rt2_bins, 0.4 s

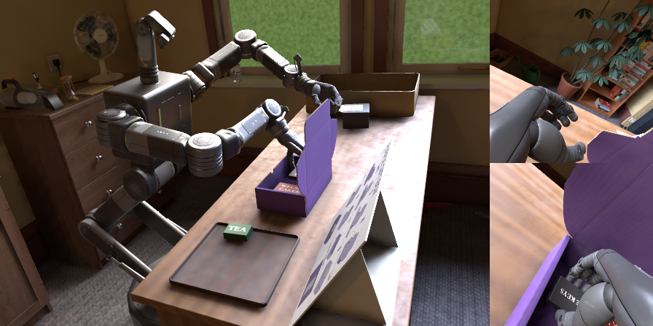R 549 64 835, 0 0 -100, 100 -7 0, 38, tips 15 18 124, 21 71 125, 4 71 125, -13 70 121, -28 68 109. L 598 240 998, 37 -83 -41, -91 -41 2, 32, tips 15 -23 124, 21 -70 126, 4 -70 125, -12 -70 121, -27 -72 109. Base. Camera 933 -1063 1446, -42 80 -43, 90 41 -12

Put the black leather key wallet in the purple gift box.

0 129 128 102 128 128 128 192 128 128 128 128 128 128 128 128 128 128 128 128 128 128 128 128 128 128 128 128 128 169 128 128 128 128 128 128 128 128 128 128 128 128 128 128 128 128 128 128
